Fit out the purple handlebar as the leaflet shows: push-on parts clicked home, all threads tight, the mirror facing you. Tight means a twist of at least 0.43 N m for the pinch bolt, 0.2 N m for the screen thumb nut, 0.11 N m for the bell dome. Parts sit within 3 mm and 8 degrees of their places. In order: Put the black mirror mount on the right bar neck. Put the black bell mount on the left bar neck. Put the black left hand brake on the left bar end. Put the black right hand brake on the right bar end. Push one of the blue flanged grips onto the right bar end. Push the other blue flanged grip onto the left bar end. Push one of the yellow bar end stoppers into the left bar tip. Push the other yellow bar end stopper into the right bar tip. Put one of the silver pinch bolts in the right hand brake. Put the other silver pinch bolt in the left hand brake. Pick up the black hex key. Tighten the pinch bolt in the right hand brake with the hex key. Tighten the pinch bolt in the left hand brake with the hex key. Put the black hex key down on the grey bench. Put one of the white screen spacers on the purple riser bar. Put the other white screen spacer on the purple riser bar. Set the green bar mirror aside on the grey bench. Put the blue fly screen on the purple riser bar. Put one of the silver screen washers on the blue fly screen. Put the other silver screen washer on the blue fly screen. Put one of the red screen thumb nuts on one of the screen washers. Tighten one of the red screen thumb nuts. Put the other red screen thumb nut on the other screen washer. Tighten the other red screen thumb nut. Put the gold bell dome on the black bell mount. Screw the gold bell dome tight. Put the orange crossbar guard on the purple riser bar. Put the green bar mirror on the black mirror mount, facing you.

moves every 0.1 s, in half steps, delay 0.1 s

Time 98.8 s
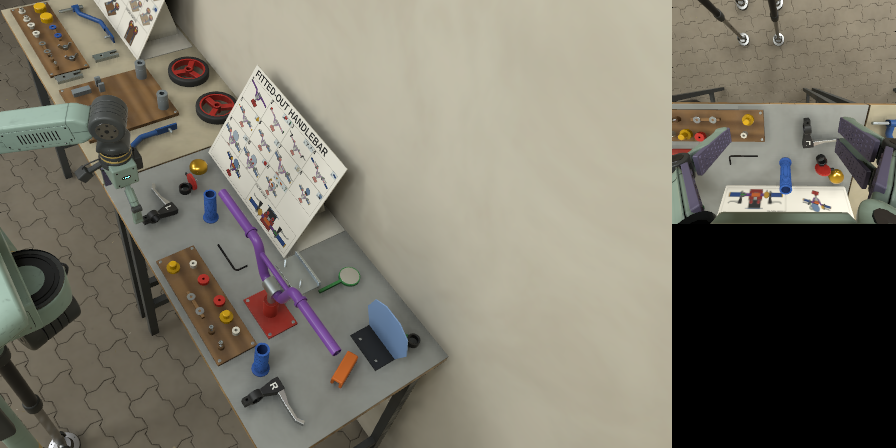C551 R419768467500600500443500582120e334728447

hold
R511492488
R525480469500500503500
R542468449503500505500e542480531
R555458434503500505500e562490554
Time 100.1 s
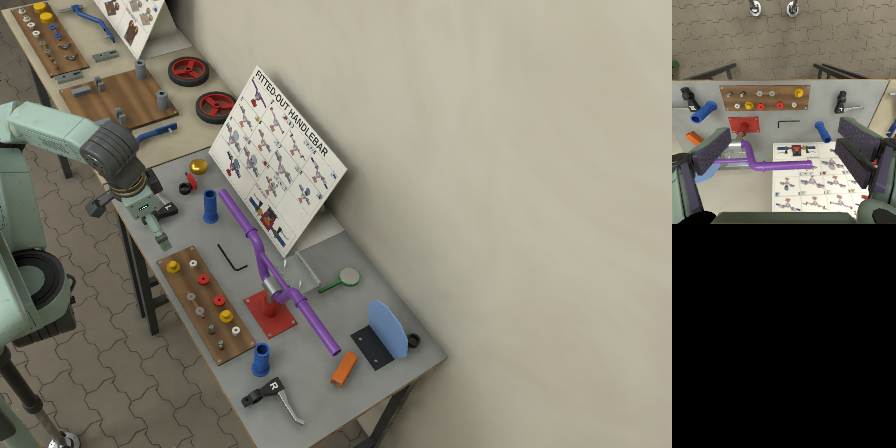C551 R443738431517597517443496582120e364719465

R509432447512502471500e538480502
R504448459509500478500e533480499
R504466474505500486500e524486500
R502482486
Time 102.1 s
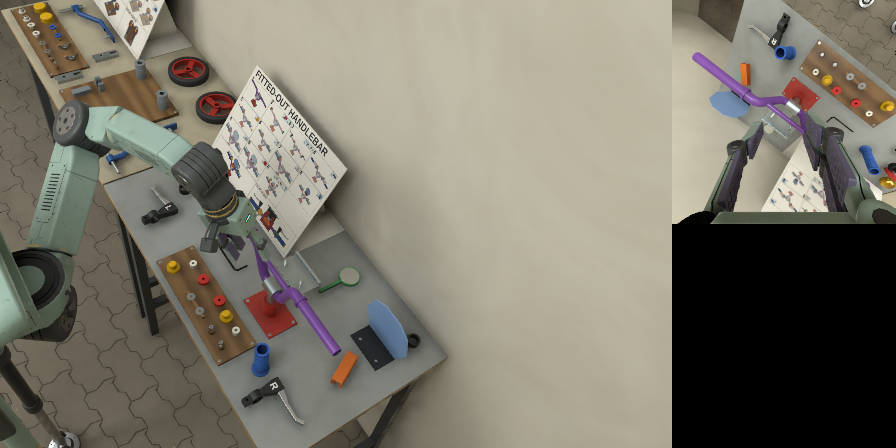C551 R495741421534594503410532531048e406719471

R616530501472456507500e592514483
R615530500475456510500e604528479
R613534498475456513500e607530472
R615542497478456516500
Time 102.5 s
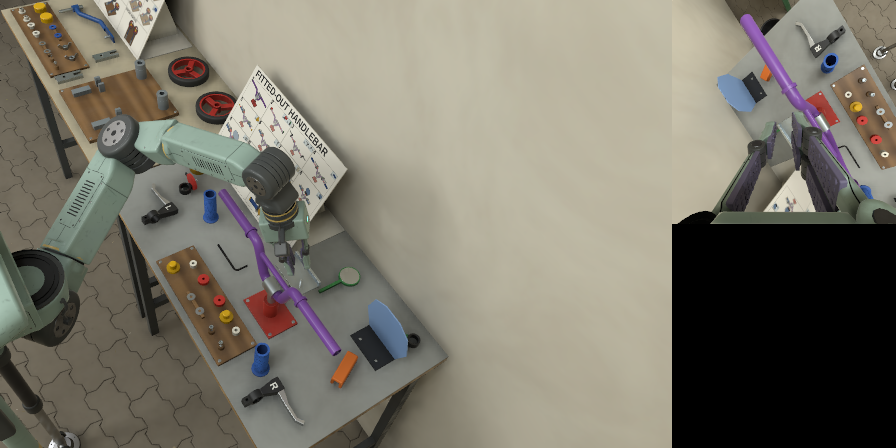C551 R519747421528596493404527495019e427723468

R612548494483456517500
R610552490485458517500
R610558490488460516500
R606560489491464516500
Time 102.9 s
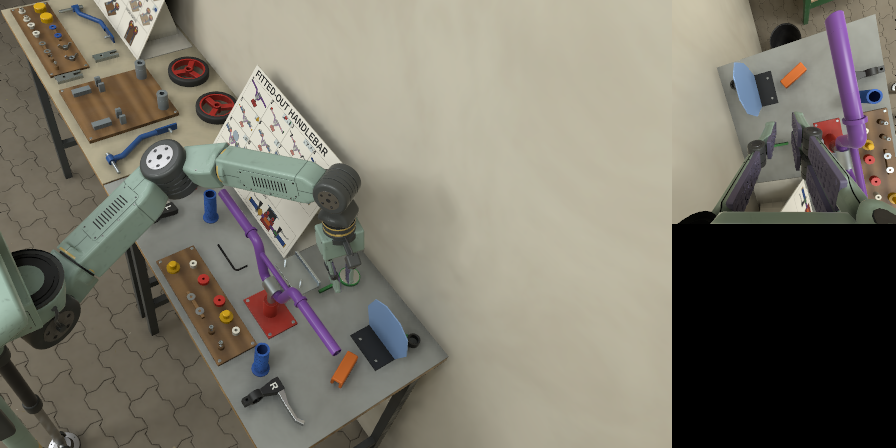C551 R542758420517598487408511463019e449727457

R604562488492468515500
R600564487498478509500
R596564488500488503500
R569554489
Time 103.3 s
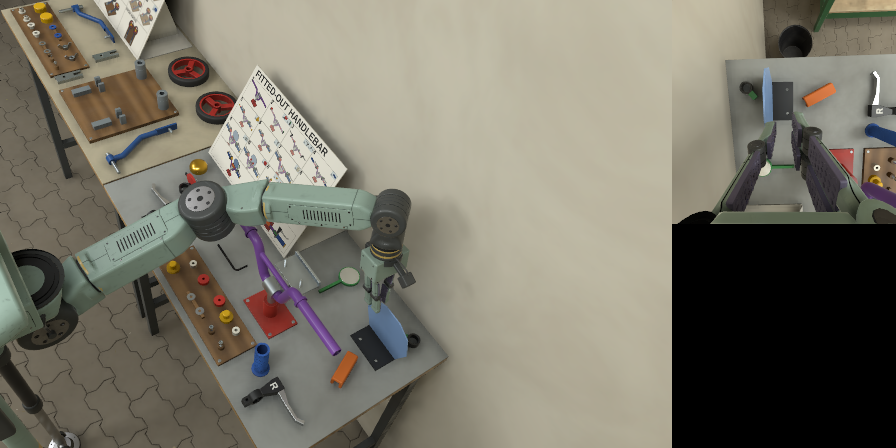C551 R564771417509599485416499445019e469734438

R541544493
R523528499
R511516499
hold
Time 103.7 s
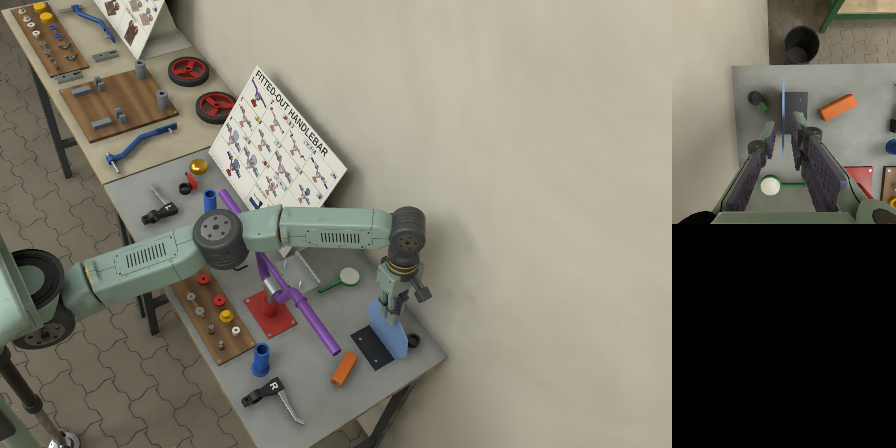C551 R572779416509599486417500444019e478739425

hold
hold
hold
hold
R503514497
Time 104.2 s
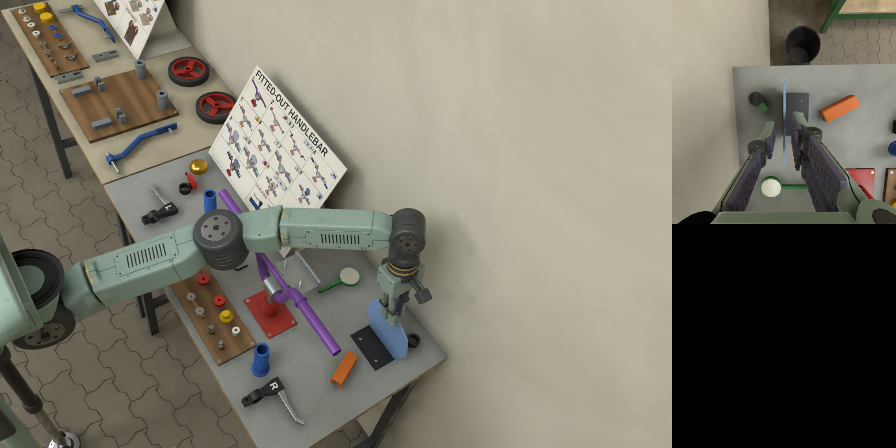C551 R572780416510599486417501444019e478739425

R504528495500498500500
R504536495
R503532497
R503524497
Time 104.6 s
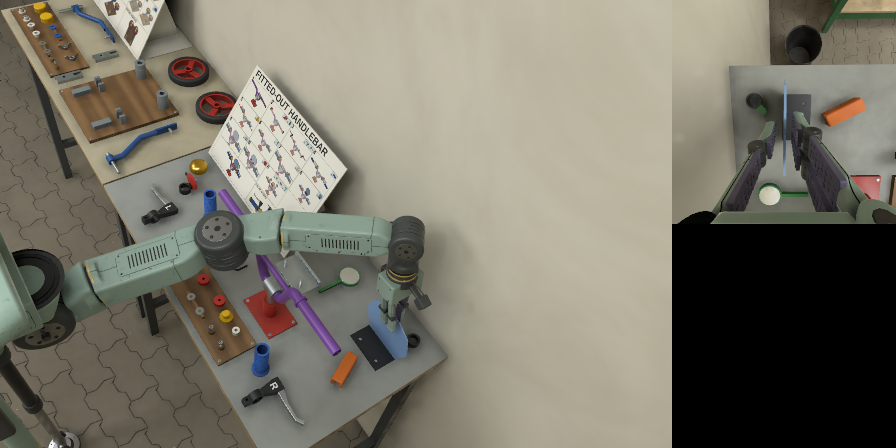C551 R573785415510599486417500444019e478742426

R501516498
R501508498
hold
hold
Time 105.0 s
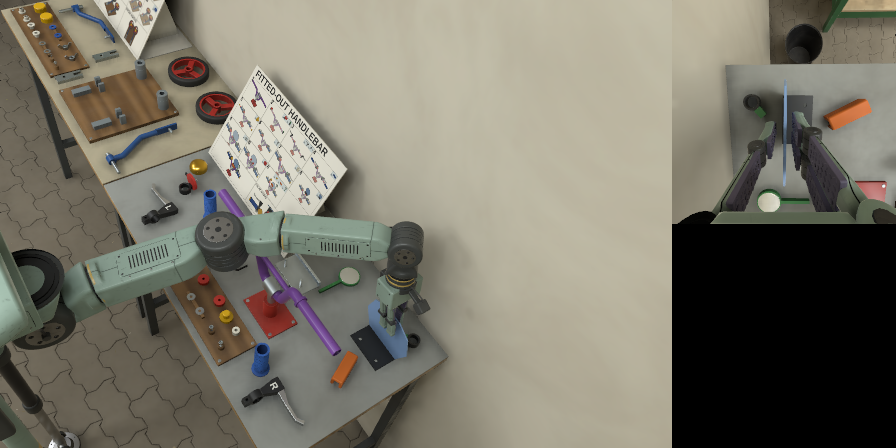C551 R573788414510599486417500444019e478743427

hold
R499500502499500502481
hold
R500500500
hold
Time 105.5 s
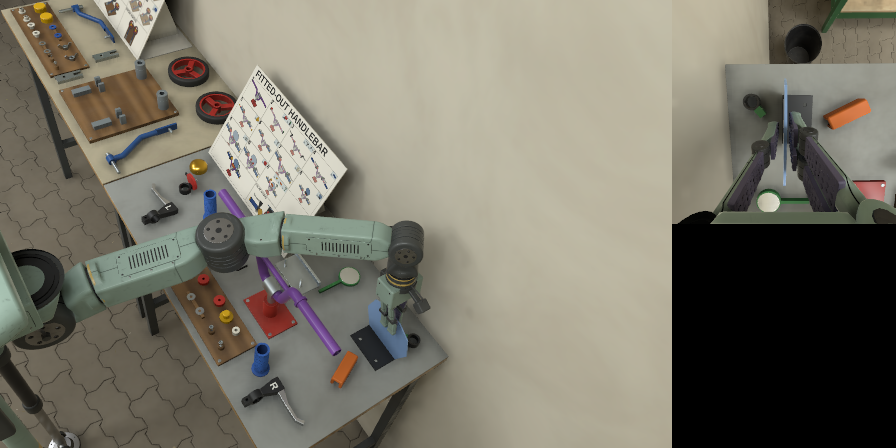C551 R573788415510598485417500444009e478744426

hold
hold
hold
hold
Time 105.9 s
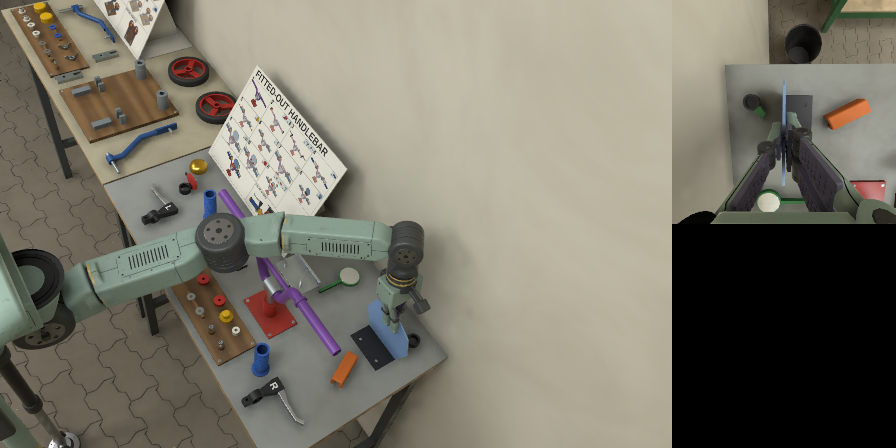C551 R573788415510598485417500444002e478744426

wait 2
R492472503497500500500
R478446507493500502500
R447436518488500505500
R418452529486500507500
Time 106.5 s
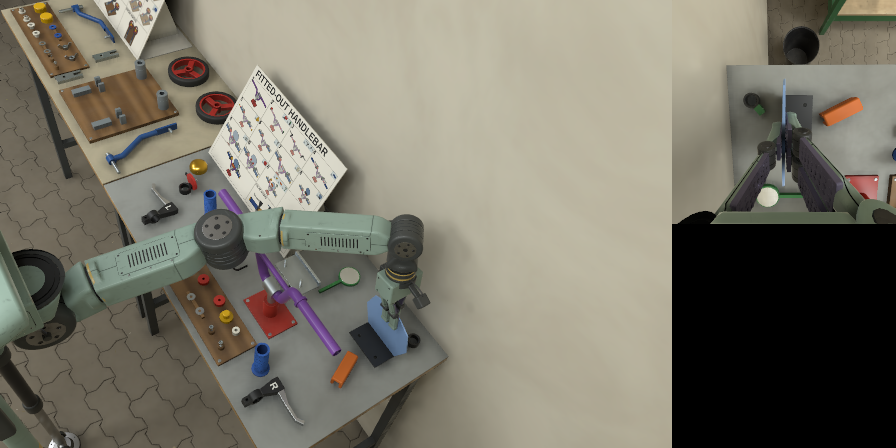C551 R571783415509598483417498444002e477741428

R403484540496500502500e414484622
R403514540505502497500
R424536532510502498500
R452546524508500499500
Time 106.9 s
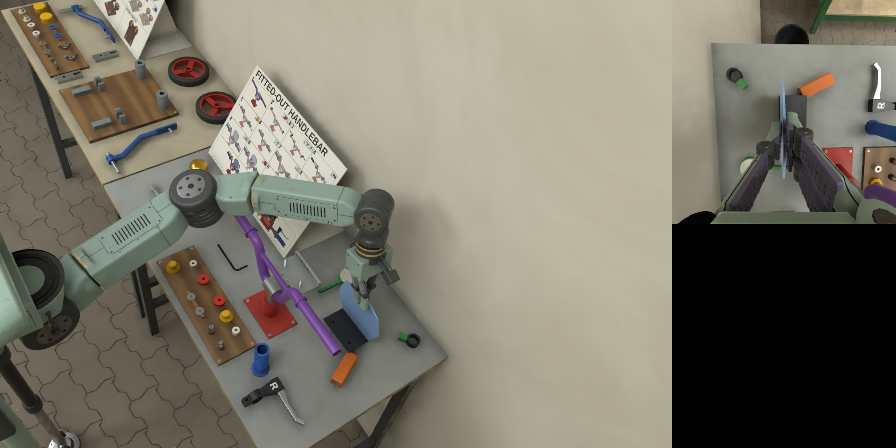C551 R553778422509598481417497444005e460738451

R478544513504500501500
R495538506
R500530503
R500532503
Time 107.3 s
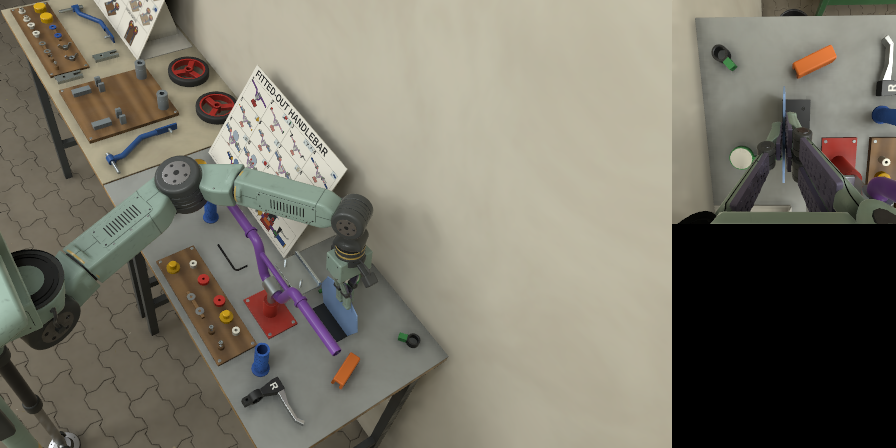C551 R546784425510598486417501444003e454739458

hold
hold
R500532503500500503511
hold
hold
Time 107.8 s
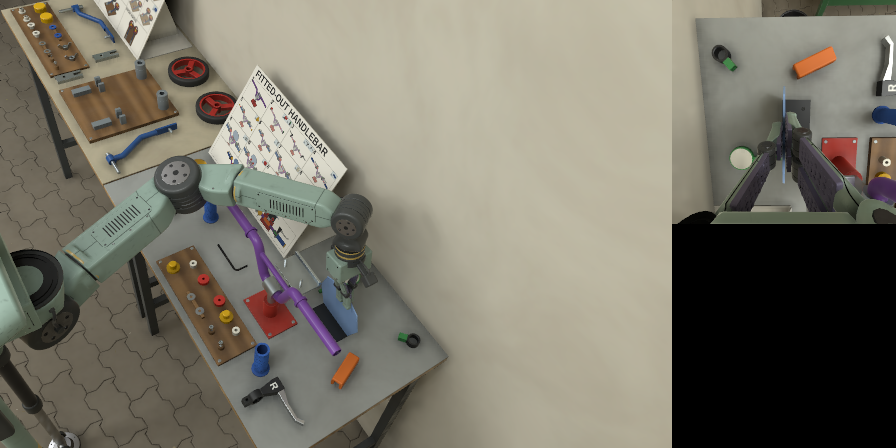C551 R546785426510599486417500444005e454739458

hold
hold
hold
hold
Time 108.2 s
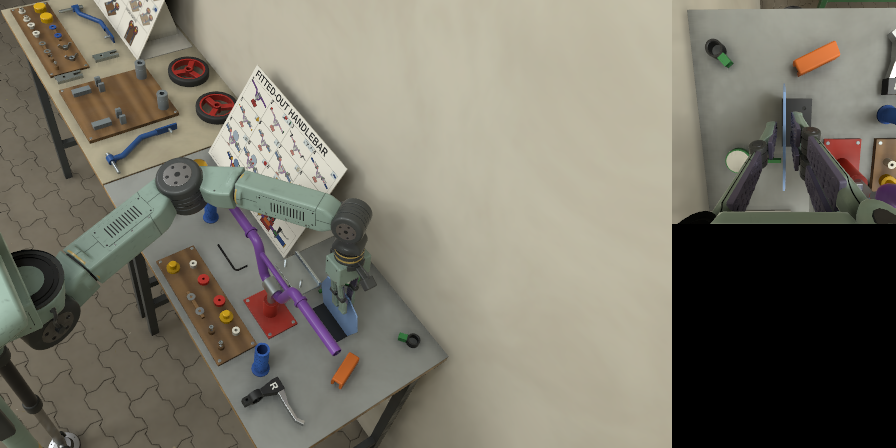C551 R546788426509599486417500444017e454741458

hold
hold
B500495500
B501486500
B501476500
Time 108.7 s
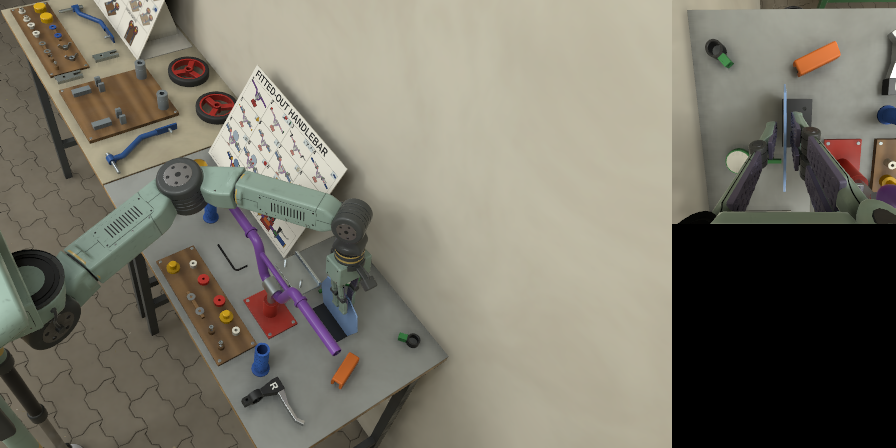C551 R546788426509598485417500444017e454741458

B501473500
B501475500
B500483500
hold
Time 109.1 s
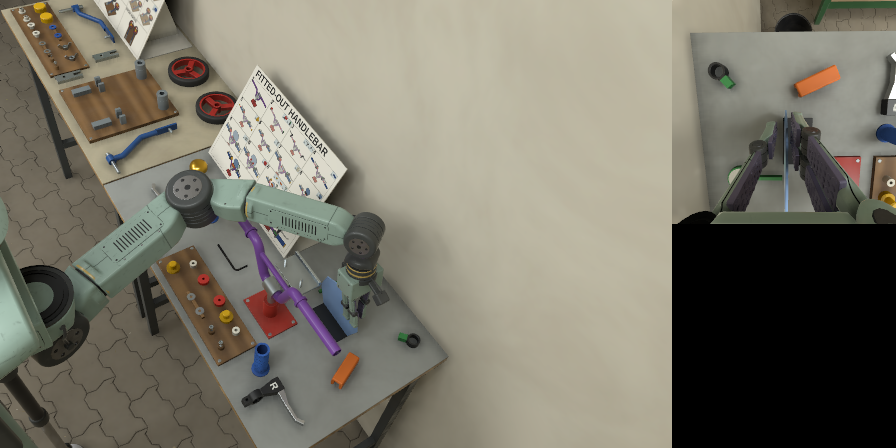C551 R552788418509599486417500444017e461741449

hold
hold
hold
hold
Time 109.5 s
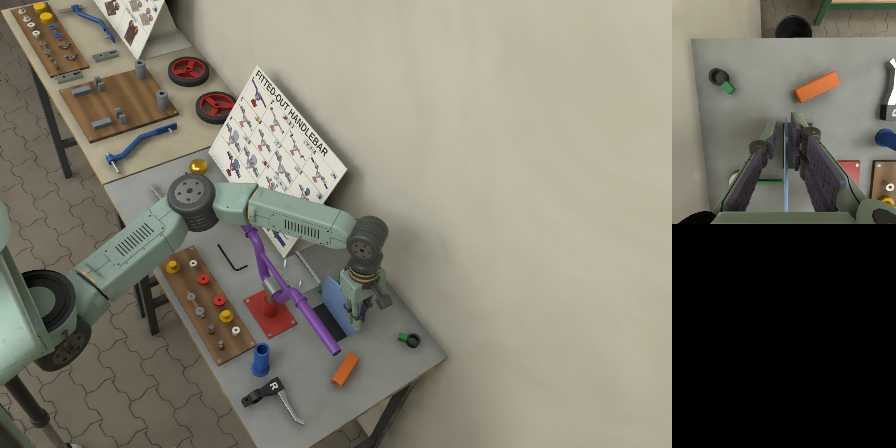C551 R554788416509599486417500444017e462741448

hold
hold
R497472503500500500531
R493442508497496500500
